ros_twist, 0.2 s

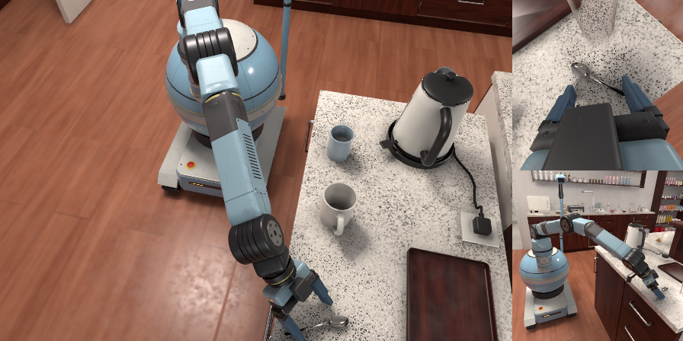R 1051 525 21, 31 60 -74, 89 -46 0, 87. Camera 1305 465 868, -57 -13 -81, -22 97 0

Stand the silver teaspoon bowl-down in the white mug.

twist: {linear: {x: -0.030, y: -0.037, z: -0.004}, angular: {x: -0.18, y: 0.07, z: 0.00}}
gripper: {position: 0.060}
